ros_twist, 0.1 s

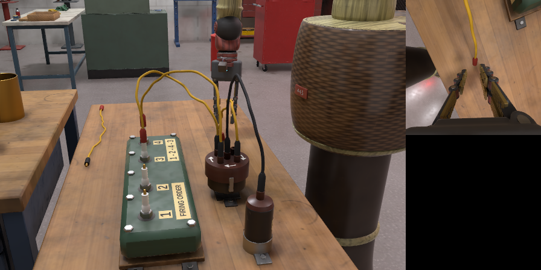R 352 -189 74, 7 14 -99, 88 -48 -1, 34. Base. Camera 803 908 512, -30 -87 -39, -95 32 0

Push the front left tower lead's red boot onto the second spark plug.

twist: {linear: {x: 0.027, y: 0.041, z: -0.053}, angular: {x: 0.09, y: -0.02, z: -0.18}}
gripper: {position: 0.034}
cmd_vel: {linear: {x: 0.000, y: 0.000}, angular: {z: 0.00}}
